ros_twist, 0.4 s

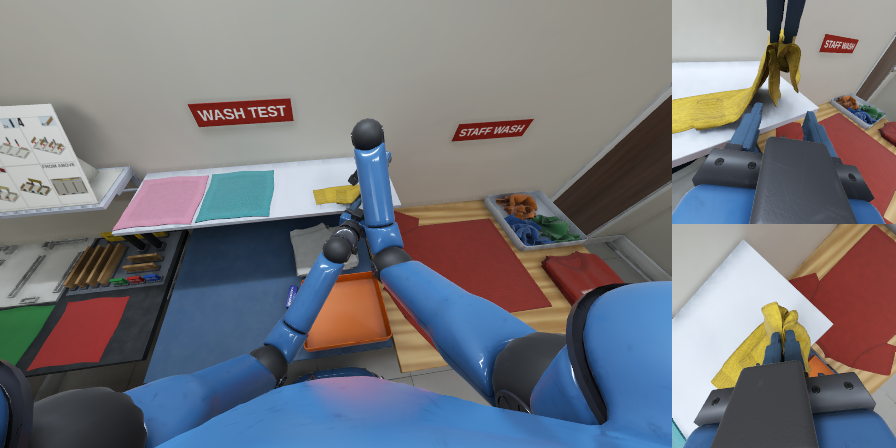R 682 -202 1284, 44 -30 -85, -57 -82 0, 8. L 600 -170 1205, 81 -56 -16, -57 -82 0, 59. Base. Head -6 52. Camera 105 -8 1761, 61 -7 -79, -11 -99 0

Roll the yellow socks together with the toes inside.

right_twist: {linear: {x: 0.000, y: 0.000, z: 0.000}, angular: {x: 0.00, y: 0.00, z: 0.00}}
right_gripper: {position: 0.005}
left_twist: {linear: {x: 0.056, y: -0.036, z: -0.002}, angular: {x: 0.00, y: 0.02, z: 0.00}}
left_gripper: {position: 0.059}
cmd_vel: {linear: {x: 0.000, y: 0.000}, angular: {z: 0.000}}
head: {pan: 0.00, tilt: 0.00}
